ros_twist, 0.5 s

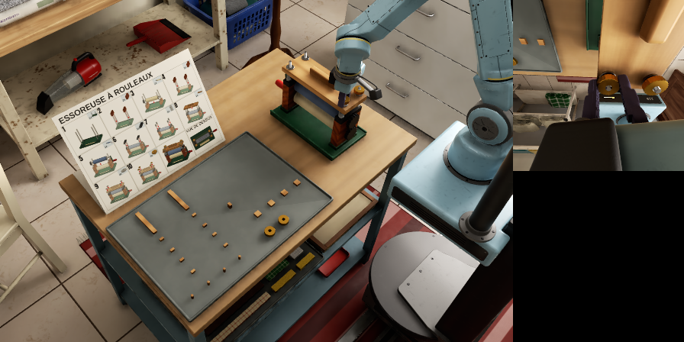R 396 188 209, 0 0 -100, 26 -96 0, 26. Base. Camera -169 1056 1168, 45 -43 -78, -69 -72 0

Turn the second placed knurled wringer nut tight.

twist: {linear: {x: 0.026, y: -0.008, z: 0.000}, angular: {x: 0.00, y: 0.00, z: -2.20}}
gripper: {position: 0.000}
cmd_vel: {linear: {x: 0.000, y: 0.000}, angular: {z: 0.000}}
